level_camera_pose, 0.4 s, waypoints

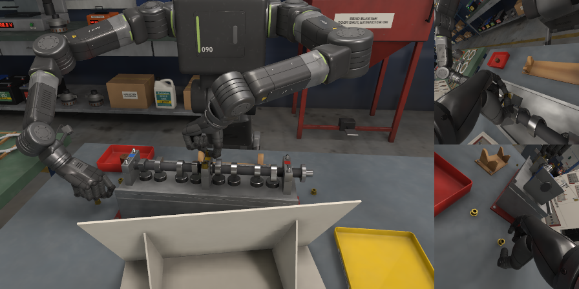R -353 562 680, 1 100 0, 99 -1 -13, 23, tips 16 21 106, 17 73 108, 7 43 74, -10 40 66, -22 39 59. L -36 423 670, 0 100 -1, 70 0 -72, 2, tips 18 -34 106, 19 -57 108, 6 -45 63, -10 -42 56, -22 -42 51. Base. Camera 582, -1 50 86, 100 2 0
R412641420501600500599499487023t500500500i500500500m500500500r500500500l500500500 L491606417500600499570500428002t500500500i500500500m500500500r500500500l500500500 B500500500

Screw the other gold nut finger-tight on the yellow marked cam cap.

Rl501500500 L491606418500600500512500401000t502483490i503517489l500500501
